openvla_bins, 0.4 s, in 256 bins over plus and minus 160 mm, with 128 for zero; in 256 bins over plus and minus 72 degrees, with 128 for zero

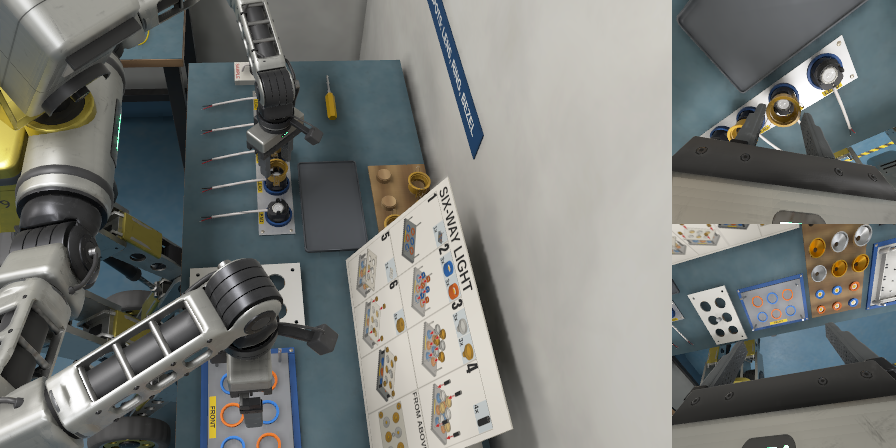R -106 188 794, -7 56 83, 11 83 -55, 110. L -123 -125 1283, -7 55 83, -66 59 -45, 49. Base. Camera 1081, 7 -56 -83

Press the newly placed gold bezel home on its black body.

128 128 128 128 128 128 255 128 129 130 128 128 128 84 128 128 128
